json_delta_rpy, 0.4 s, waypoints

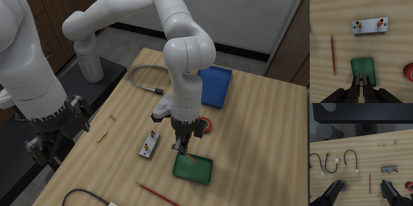R 449 -99 267, 0 0 -100, 0 100 0, 85. L 646 95 103, 11 -14 -98, -7 99 -15, 6. Camera 740 -211 703, -33 53 -78, 87 50 -2

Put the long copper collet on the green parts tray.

{"right": {"position": {"x": -0.1, "y": 0.0, "z": 0.0}}, "left": {"position": {"x": 9.5, "y": -2.4, "z": -31.1}, "rotation": {"roll": 6.2, "pitch": -13.6, "yaw": -9.4}, "grip": 0.00}}
